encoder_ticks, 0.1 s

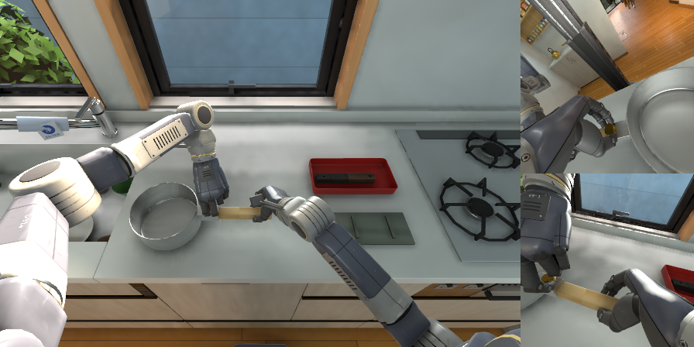R joints 42 21 -79 99 12 -57 54, 478 12 62, 2 48 -88, 100 -3 1, 23, tips 15 28 124, 25 66 125, 7 66 125, -10 43 56, -22 42 51. L joints 19 71 -85 49 100 -106 -131, 480 135 89, 0 0 -100, 96 28 0, 16, tips 17 -31 124, 23 -63 125, 5 -61 125, -10 -41 56, -22 -41 51. Torso joints 664. Base. Camera 112 1 671, 64 0 -77, 0 -100 0
2522,2282,1153,3177,2182,1396,2665,23,15,28,124,25,66,125,7,66,125,-10,43,56,-22,42,51,2261,2861,1078,2600,3189,837,552,16,17,-31,124,23,-63,125,5,-61,125,-10,-41,56,-22,-41,51,664,0,0,2048

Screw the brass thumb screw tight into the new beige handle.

2523,2282,1152,3177,2183,1397,2664,8,16,49,117,23,57,122,6,54,120,-10,43,56,-21,42,51,2189,2891,1019,2578,3142,779,342,1,15,-49,117,22,-54,122,5,-51,121,-10,-43,56,-21,-41,51,665,0,0,2048
